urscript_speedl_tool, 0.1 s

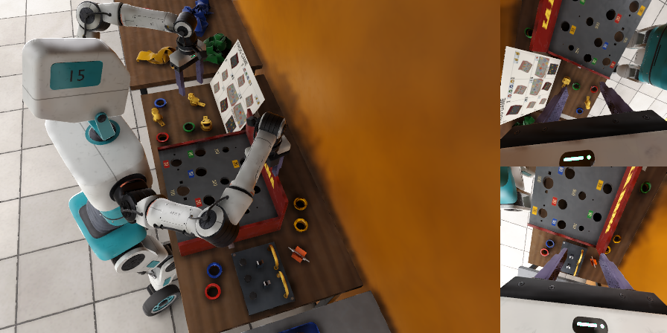R 102 998 630, 0 100 0, 89 0 46, 80. L -161 972 1006, -1 100 0, -65 -1 -76, 80. Base. Camera 1400, 5 83 56, 100 -6 0

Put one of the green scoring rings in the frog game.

speedl(in_tool([-0.094, 0.133, 0.059, -0.05, -0.02, 1.74]), a=5) # right
rq_move(96) # right
speedl(in_tool([0.019, -0.107, 0.084, 0.00, -0.02, -1.69]), a=5) # left
rq_move(96) # left
set_base([0.000, 0.000, 0.00])
